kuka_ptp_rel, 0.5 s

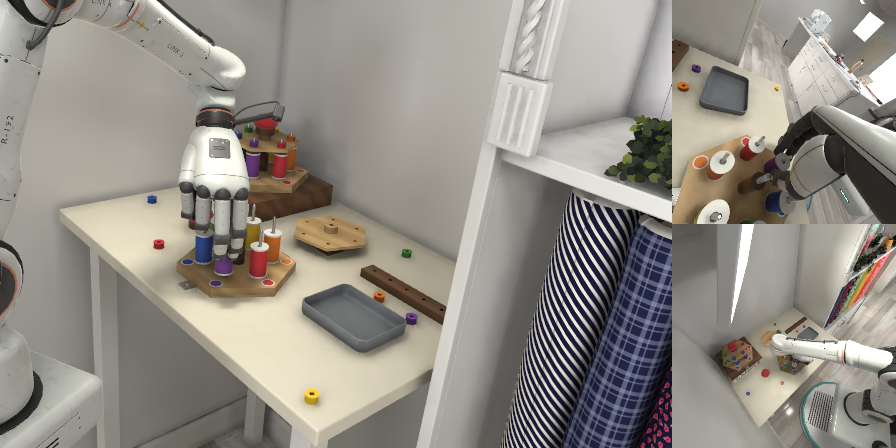R joints 3 16 103 -59 113 109, 471 -123 79, -2 1 -100, -82 -58 1, 22, tips 22 42 176, 33 86 178, 9 86 178, -14 61 79, -31 59 72. Torso joints 422. Camera -412 -619 587, 86 30 -41, 37 -92 12

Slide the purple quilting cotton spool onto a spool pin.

PTP_REL {A1 0.10, A2 0.38, A3 0.24, A4 0.41, A5 -0.88, A6 0.60}
GRIP(7.4)
SET_thumb({thumb_x -0.5, thumb_y -3.9, thumb_z 1.0})
SET_index({index_x 0.2, index_y 1.9, index_z 0.8})
SET_middle({middle_x 0.5, middle_y 2.7, middle_z 0.8})
